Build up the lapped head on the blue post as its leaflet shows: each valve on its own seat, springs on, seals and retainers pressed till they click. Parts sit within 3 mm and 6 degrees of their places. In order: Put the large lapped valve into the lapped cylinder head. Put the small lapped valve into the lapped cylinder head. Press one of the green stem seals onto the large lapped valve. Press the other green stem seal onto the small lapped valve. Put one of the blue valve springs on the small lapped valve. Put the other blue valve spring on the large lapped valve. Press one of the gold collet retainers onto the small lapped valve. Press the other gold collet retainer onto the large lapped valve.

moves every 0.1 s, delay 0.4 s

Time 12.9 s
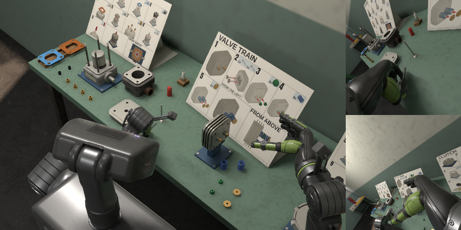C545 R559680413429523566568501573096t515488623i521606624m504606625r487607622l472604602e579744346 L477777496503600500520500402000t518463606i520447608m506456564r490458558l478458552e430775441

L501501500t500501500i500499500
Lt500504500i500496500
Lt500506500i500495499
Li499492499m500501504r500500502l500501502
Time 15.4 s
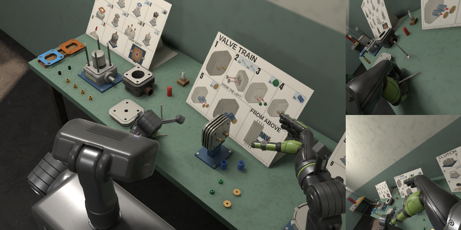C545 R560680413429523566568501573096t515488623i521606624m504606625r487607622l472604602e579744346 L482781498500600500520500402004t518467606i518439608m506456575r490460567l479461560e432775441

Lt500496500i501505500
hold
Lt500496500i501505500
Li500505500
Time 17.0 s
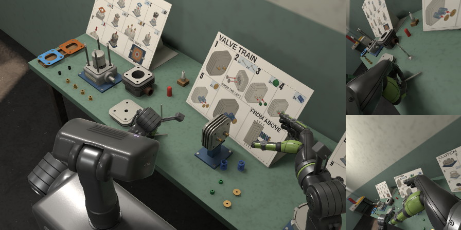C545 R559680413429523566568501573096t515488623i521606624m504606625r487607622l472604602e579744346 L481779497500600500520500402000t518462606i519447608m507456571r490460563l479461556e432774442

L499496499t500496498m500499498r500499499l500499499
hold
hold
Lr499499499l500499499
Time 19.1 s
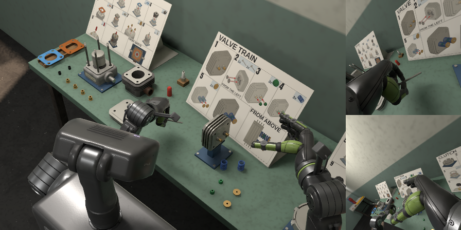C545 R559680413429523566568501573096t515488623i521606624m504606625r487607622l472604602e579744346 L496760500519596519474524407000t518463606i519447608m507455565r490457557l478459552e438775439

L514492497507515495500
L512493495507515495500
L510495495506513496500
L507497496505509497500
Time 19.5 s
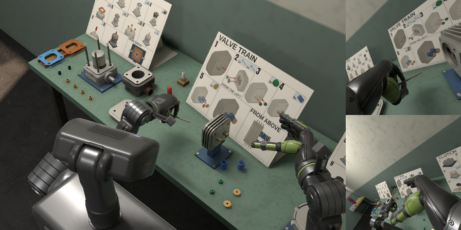C545 R559680413429523566568501573096t515488623i521606624m504606625r487607622l472604602e579744346 L503756501531592524455536419000t518463606i519447608m507455565r490457557l478459552e435775440

L504498497503506498500
hold
hold
hold
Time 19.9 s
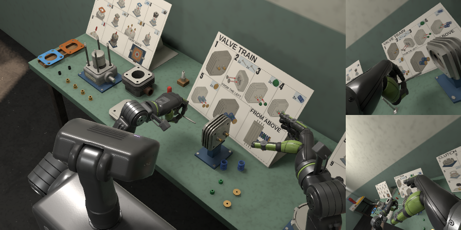C545 R559680413429523566568501573096t515488623i521606624m504606625r487607622l472604602e579744346 L510753499541587526442547434000t518463606i519447608m507455565r490457557l478459552e431775441

L507498493499501498500
L514498486498503497500
L517498483498503498500
L516498483499502499500
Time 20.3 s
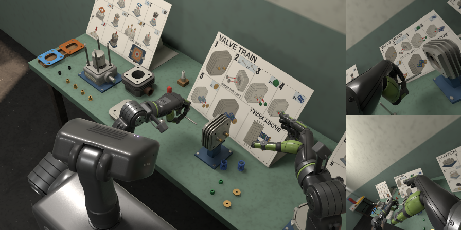C545 R559680413429523566568501573096t515488623i521606624m504606625r487607622l472604602e579744346 L511753499544586526439550438000t518463606i519447608m507455565r490457557l478459552e429775441

L514498485499501499500
L512499487
L509499490
L506499492
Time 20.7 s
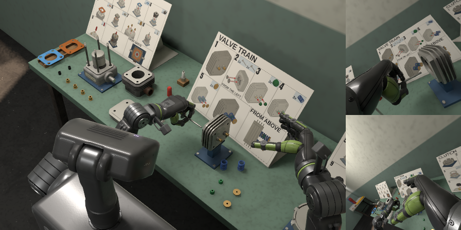C545 R559680413429523566568501573096t515488623i521606624m504606625r487607622l472604602e579744346 L516753494547585522439550439000t518463606i519447608m507455565r490457557l478459552e432776439

L505499494
L506499493
L507499491e504500499
L507498491e502499501
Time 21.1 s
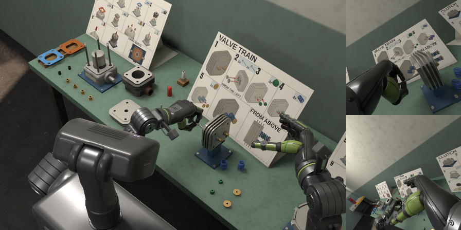C545 R560680413429523566568501573096t515488623i521606624m504606625r487607622l472604602e579744346 L521753489548585521438550439000t518463606i519447608m507455565r490457557l478459552e437777437

L504498494e501499502
Le500500501
L499499500
hold
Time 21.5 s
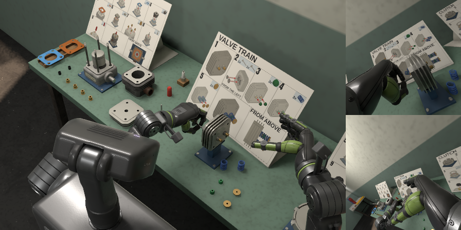C545 R560680413429523566568501573096t515488623i521606624m504606625r487607622l472604602e579744346 L525753485548585521438550439000t518463606i519447608m507455565r490457557l478459552e439777436

hold
hold
Lt500498499i500502498
Lt501500500i500501500
Lt500502500i500498500
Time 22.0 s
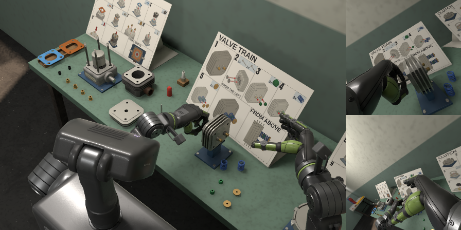C545 R560680413429523566568501573096t515488623i521606624m504606625r487607622l472604602e579744346 L526753484548585521438550439000t518463606i519447608m507455565r490457557l478459552e439777437

Lt500505501i499495500
Lt500509500i499489500m500500502r500500502l500500502
Lt500505501i499491500r500502504
Lt500502500m499501507r500500504l500502505
Li500499500m499501507r500499504
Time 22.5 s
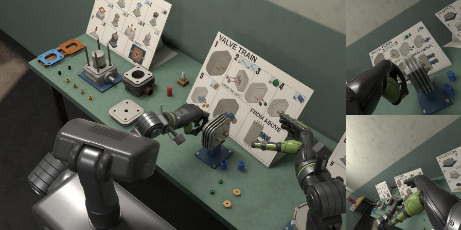C545 R560680413429523566568501573096t515488623i521606624m504606625r487607622l472604602e579744346 L526753484548585521438550439000t518463606i519447608m507455565r490457557l478459552e439777437

L497494499r500499503l500500503
L493486498r500500502l501500502
L491483499499500500500t500495500i501506500m500500502r500502503l501500502
L492487501496501500500
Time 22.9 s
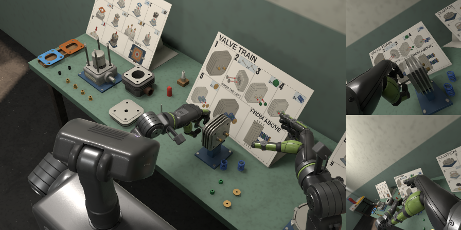C545 R560680413429523566568501573096t515488623i521606624m504606625r487607622l472604602e579744346 L526753484548585521438550439009t518470607i518437608m507455567r490459560l478459554e439777437

L493494505492502500500i501506500
L494499508488503499500i500506500
L493501510485504499500i500506500
L492501511484505499500t499503499i500505499
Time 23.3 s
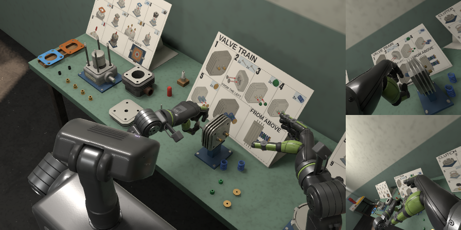C545 R560680413429523566568501573096t515488623i521606624m504606625r487607622l472604602e579744346 L524748484548585521438550439007t518469607i518438608m506457573r490458564l479461559e439775439

L491502511483505500500t500499499i501503498m500500499
L492502510483504500500t500496500i500502499m500499500
L493501509486503500500t500496500
L495500507490503499500t500496500m500500501
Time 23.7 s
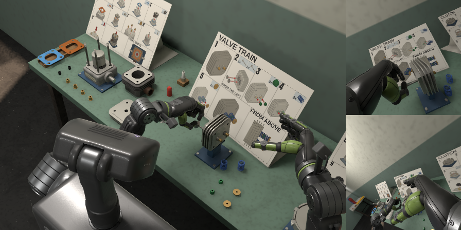C545 R560680413429523566568501573096t515488623i521606624m504606625r487607622l472604602e579744346 L522748486549587504436540434000t518464607i519446609m506457574r490460566l479461559e440773443

L497500504494502499500t500496500i500501500
Lt500495500
L499499499t500499499
Lt501498498i501504498m500500497r500500498l500500499
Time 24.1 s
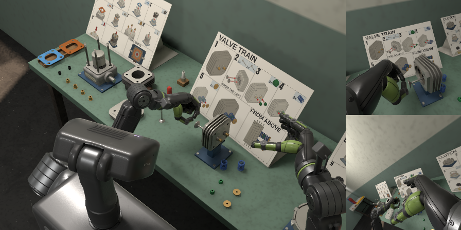C545 R559680413429523566568501573096t515488623i521606624m504606625r487607622l472604602e579744346 L519749490549585481432524431000t518462606i519448608m506456574r490460566l479461559e441769448

Li501504498r500500497l500500497
L499501499498501500500m500500497r500500497
L500503499495501500500t500498499m500500497r500500497l500500498
L500504499492502500500m500500497r500499498l500499498
